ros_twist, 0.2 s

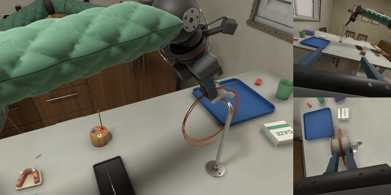R 914 -458 1141, 48 9 -87, 17 -99 0, 20. L 809 163 1076, 21 -97 -7, -98 -21 1, 110. Camera 687 -840 1438, 15 78 -61, 98 -22 -3

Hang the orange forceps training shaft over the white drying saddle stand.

right_twist: {linear: {x: -0.001, y: -0.002, z: 0.011}, angular: {x: 0.00, y: 0.00, z: 0.00}}
right_gripper: {position: 0.024}
left_twist: {linear: {x: 0.000, y: 0.000, z: 0.000}, angular: {x: 0.00, y: 0.00, z: 0.00}}
left_gripper: {position: 0.110}
